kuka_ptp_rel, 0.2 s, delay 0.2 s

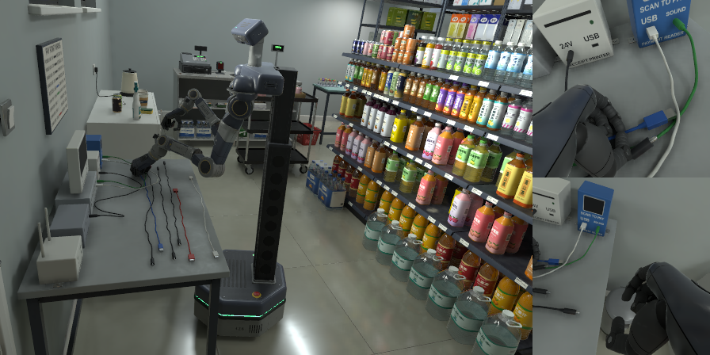R joints 23 18 9 112 31 -102 -11, 443 -273 157, 0 34 -94, 100 0 0, 13, tips 17 27 106, 17 67 107, 7 44 74, -10 40 66, -21 39 60. L joints -6 24 -36 73 -14 -60 78, 553 -19 -4, 14 -33 -93, -91 -41 0, 0, tips 18 -38 106, 19 -52 108, 7 -43 74, -10 -40 66, -22 -39 59. Torso joints 613. Base. Camera 106 1787 752, -10 -92 -37, -99 6 10

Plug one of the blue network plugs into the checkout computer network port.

R: PTP_REL {A1 0.03, A2 -0.10, A3 0.03, A4 0.20, A5 0.06, A6 -0.07, A7 0.00}
R: GRIP(13.3)
L: PTP_REL {A1 0.23, A2 -0.11, A3 0.08, A4 0.95, A5 0.17, A6 -0.65, A7 -0.55}
L: GRIP(0.4)
L: SET_middle({middle_x 0.1, middle_y -0.1, middle_z -2.3})
L: SET_ring({ring_x 0.1, ring_y 0.0, ring_z -2.4})
L: SET_little({little_x 0.6, little_y -1.0, little_z -1.2})
